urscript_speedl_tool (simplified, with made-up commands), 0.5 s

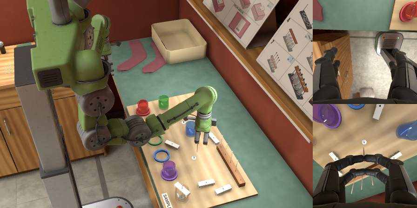R 181 1167 1112, 1 100 0, 23 0 97, 0, tips 18 -8 130, 18 6 130, -18 6 130, -18 -6 130. L -283 1096 1594, 0 100 0, 30 0 -96, 126, tips 18 74 147, 18 -74 147, -18 -74 147, -18 74 147. Base. Camera 1301, -1 65 76, 100 2 0

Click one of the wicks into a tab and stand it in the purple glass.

right: speedl(in_tool([0.001, 0.002, 0.005, 0.00, 0.00, 0.00]), a=5)
right: rq_move(255)
right: set_thumb([0.000, 0.000, 0.000])
right: set_index([0.000, 0.000, 0.000])
right: set_middle([0.000, 0.000, 0.000])
right: set_ring([0.000, 0.000, 0.000])
left: speedl(in_tool([0.001, 0.000, 0.000, 0.00, 0.00, 0.00]), a=5)
left: rq_move(0)
left: set_thumb([0.000, 0.000, 0.000])
left: set_index([0.000, 0.000, 0.000])
left: set_middle([0.000, 0.000, 0.000])
left: set_ring([0.000, 0.000, 0.000])
set_base([0.000, 0.000, 0.000])
